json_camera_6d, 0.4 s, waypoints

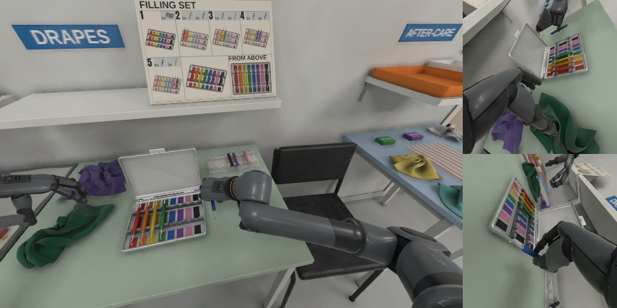R -64 147 575, -9 38 92, -98 -21 -1, 0, tips 17 36 123, 24 58 125, 6 45 63, -14 43 57. L -484 152 472, 1 79 61, -73 43 -54, 94, tips 17 9 123, 29 -102 125, 6 -102 125, -18 -102 121. Base. Head -8 38. Camera 1322, 0 -79 -62
{"right": {"position": [-0.064, 0.147, 0.575], "rotation": [-0.189, 0.900, -0.393, -0.978, -0.210, -0.010], "gripper": 0.000, "thumb": [0.017, 0.036, 0.123], "index": [0.024, 0.058, 0.125], "middle": [0.006, 0.045, 0.063], "ring": [-0.014, 0.043, 0.057]}, "left": {"position": [-0.484, 0.152, 0.472], "rotation": [0.685, 0.439, -0.581, -0.728, 0.426, -0.538], "gripper": 0.094, "thumb": [0.017, 0.009, 0.123], "index": [0.029, -0.102, 0.125], "middle": [0.006, -0.102, 0.125], "ring": [-0.018, -0.102, 0.121]}, "base": [0.000, 0.000, 0.000], "head": [-0.140, 0.665]}

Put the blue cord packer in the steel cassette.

{"right": {"position": [-0.143, 0.164, 0.562], "rotation": [-0.187, 0.899, -0.395, -0.978, -0.208, -0.009], "gripper": 0.000, "thumb": [0.020, 0.047, 0.120], "index": [0.023, 0.047, 0.121], "middle": [0.006, 0.045, 0.064], "ring": [-0.013, 0.043, 0.057]}, "left": {"position": [-0.484, 0.152, 0.473], "rotation": [0.686, 0.439, -0.581, -0.728, 0.426, -0.538], "gripper": 0.094, "thumb": [0.017, 0.009, 0.124], "index": [0.029, -0.102, 0.125], "middle": [0.006, -0.103, 0.125], "ring": [-0.018, -0.102, 0.121]}, "base": [0.000, 0.000, 0.000], "head": [-0.139, 0.663]}
